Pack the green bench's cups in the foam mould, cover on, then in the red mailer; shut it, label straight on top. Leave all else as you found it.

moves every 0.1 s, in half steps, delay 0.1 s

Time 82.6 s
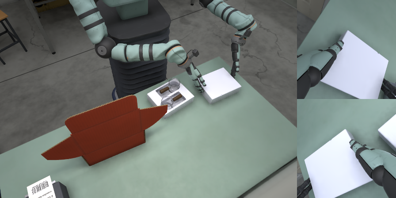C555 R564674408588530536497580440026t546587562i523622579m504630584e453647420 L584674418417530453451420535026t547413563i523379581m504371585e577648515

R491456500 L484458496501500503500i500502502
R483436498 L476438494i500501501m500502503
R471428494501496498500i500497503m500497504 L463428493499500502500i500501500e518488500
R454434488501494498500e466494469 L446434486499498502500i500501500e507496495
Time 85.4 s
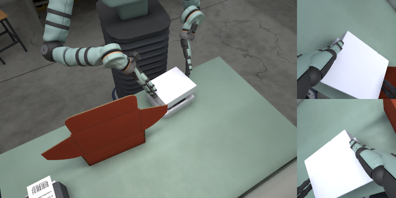C555 R507655388582530549506580441026t547587562i523621581m504630585e402640410 L525655401426530440447420527025t547413563i523380581m504372586e556658498

Rm501497504 Lm502503504
R504496506i499497503
R505500507m501496504 L500500500499504502500i499502502
R507504508501500498500i500496504m500497503 L502504501m501503503
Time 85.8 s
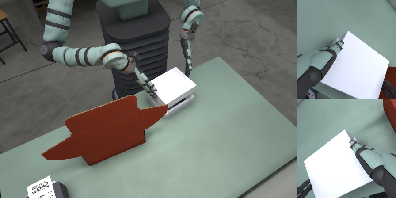C555 R507655388582530549506580441026t547587562i522621580m504630585e403640410 L525655401425530440446420526025t547413563i523380582m504372586e557658498

R507510508m500497503 L502510501m501502503
R505516507m500496504 L499516502
R504522506 L497522501i499503503
R502524505i500496504 L496526500
